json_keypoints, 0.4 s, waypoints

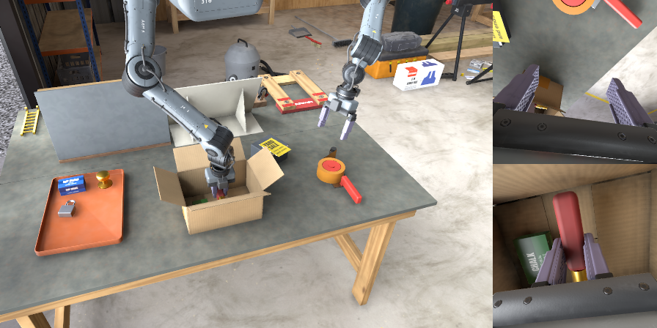R 351 -152 72, -21 3 -98, 13 99 0, 27. L 414 259 268, 6 -25 -97, 97 23 0, 94. Base. Camera 1311 -503 999, -71 34 -62, 42 91 1
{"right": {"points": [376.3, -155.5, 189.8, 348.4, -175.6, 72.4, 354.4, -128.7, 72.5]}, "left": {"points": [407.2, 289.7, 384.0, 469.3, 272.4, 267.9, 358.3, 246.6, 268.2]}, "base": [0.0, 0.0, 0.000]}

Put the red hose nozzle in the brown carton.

{"right": {"points": [376.1, -157.2, 144.7, 350.4, -167.8, 27.2, 353.5, -139.9, 27.3]}, "left": {"points": [406.1, 289.6, 384.2, 469.1, 272.9, 268.5, 358.2, 246.7, 267.9]}, "base": [0.1, -0.2, 0.000]}
